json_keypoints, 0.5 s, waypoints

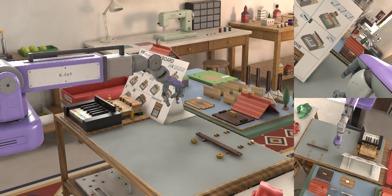R 733 70 141, 1 1 -100, 100 10 1, 15, tips 15 24 122, 15 71 123, 6 36 87, -8 31 79, -18 32 70. Base. Camera -86 -1384 714, 41 86 -31, 90 -44 -4
{"arm": {"points": [731.5, 69.1, 261.3, 715.5, 68.5, 141.1, 750.4, 71.9, 141.5], "thumb": [15.2, 23.7, 122.0], "index": [14.9, 71.3, 123.1], "middle": [5.9, 36.2, 86.7], "ring": [-8.4, 31.4, 78.6], "little": [-18.2, 32.3, 70.4]}, "base": [0.0, 0.0, 0.000]}

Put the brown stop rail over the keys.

{"arm": {"points": [785.9, -118.0, 258.4, 768.9, -120.3, 138.4, 803.5, -116.8, 138.4], "thumb": [15.4, 23.5, 121.5], "index": [14.9, 71.4, 123.0], "middle": [5.8, 36.2, 86.8], "ring": [-8.5, 31.0, 77.8], "little": [-18.1, 32.5, 70.9]}, "base": [-0.1, 0.2, 0.000]}
